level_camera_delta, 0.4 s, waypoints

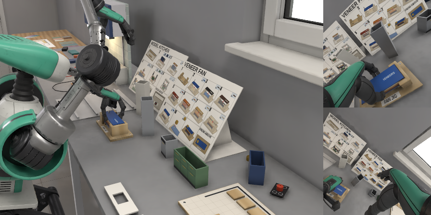R -173 280 1286, 0 100 0, 90 0 44, 96, tips 15 -12 123, 21 106 124, 4 106 125, -13 107 122, -28 104 102. L -215 628 1423, 0 100 -3, -91 -1 -42, 46, tips 15 -15 124, 24 -77 125, 7 -77 125, -10 -43 56, -22 -42 51. Base. Camera 685, -1 38 92, 100 1 0

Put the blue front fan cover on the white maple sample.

R500500500 L500495500500500500513t500509500i500491500m500490500r500500503l500501503 B500500500
